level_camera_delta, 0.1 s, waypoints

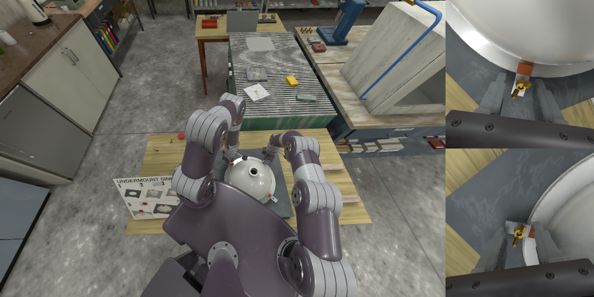R 278 865 410, 0 100 0, -32 0 -95, 43. L 44 867 400, 0 100 1, -62 0 -78, 43. Base. Head 34 60. Camera 943, 0 87 49, 100 0 0

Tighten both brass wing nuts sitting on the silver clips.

R500500499501417500500 L501500500500418500500 B500501500 E495499
